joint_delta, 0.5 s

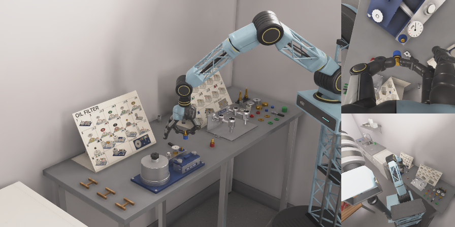R joints -9 51 -28 91 16 46 4, 762 -161 127, -9 -16 -98, 91 -42 -1, 5, tips 0 -17 157, 30 95 176, 0 11 159, -30 96 176. Torso joints 609. Base. Camera 1492 1868 1209, -28 -87 -41, -95 30 1

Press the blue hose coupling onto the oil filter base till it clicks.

R493531502467517500505495t500507496i500499500m500487493r500500500 B500500500
